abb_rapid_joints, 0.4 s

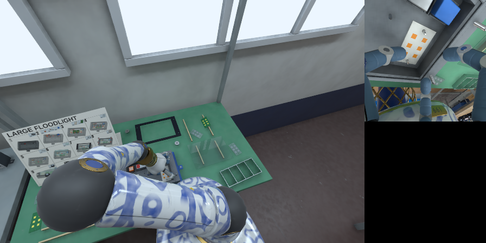R joints -83 46 -52 132 34 34 95, 323 116 875, 0 -35 -94, 1 -94 35, 57, tips 0 -38 139, 31 18 139, -31 19 139. Torso joints 584. Base. Camera 13 129 1604, 61 -19 -77, -29 -96 0
MoveAbsJ [-82.9,46.0,-51.6,132.5,34.5,33.6,95.0], vmax, fine, tool0;
g_MoveTo 57.3;
Set_thumb [0.0,-38.2,139.3];
Set_index [30.8,18.2,138.7];
Set_middle [-30.7,18.7,138.6];
Set_torso [583.9];
Set_base [0.0,0.0,0.0];

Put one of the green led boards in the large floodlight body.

MoveAbsJ [-84.2,45.1,-53.3,132.7,33.3,34.8,95.6], vmax, fine, tool0;
g_MoveTo 60.3;
Set_thumb [0.0,-39.3,140.8];
Set_index [33.6,19.2,140.7];
Set_middle [-33.6,19.9,140.6];
Set_base [0.0,0.1,0.0];
